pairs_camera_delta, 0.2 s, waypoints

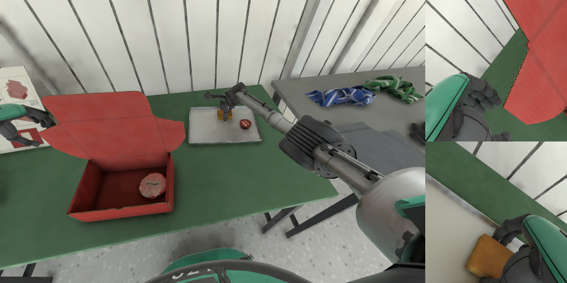R 58 -136 815, -2 63 78, -6 -78 63, 49, tips 15 13 124, 24 78 125, 6 78 125, -10 40 62, -21 39 56. L -496 -20 483, 4 51 86, -30 83 -48, 41, tips 15 -19 124, 21 -75 125, 4 -75 125, -13 -75 122, -27 -78 109. Base. Head -11 46. Camera 558, 2 -64 -77

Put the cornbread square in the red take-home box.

R: position x=+0 y=+0 z=+0 grip=-15 thumb thumb_x=+1 thumb_y=+14 thumb_z=-2 index index_x=-1 index_y=-9 index_z=-1 middle middle_x=+0 middle_y=-8 middle_z=-2 ring ring_x=+0 ring_y=+0 ring_z=-3 little little_x=+1 little_y=+0 little_z=-1 | L: position x=+0 y=+1 z=+0 rotation rx=-0.2 ry=+0.0 rz=+0.5 grip=-1 thumb thumb_x=+0 thumb_y=+0 thumb_z=+0 index index_x=+0 index_y=+0 index_z=+0 middle middle_x=+0 middle_y=+0 middle_z=+0 ring ring_x=+0 ring_y=+0 ring_z=+0 little little_x=+0 little_y=+0 little_z=+0 | base forward=+0 left=+0 turn_left=+0.1 | head pan=-0.1 tilt=-0.4
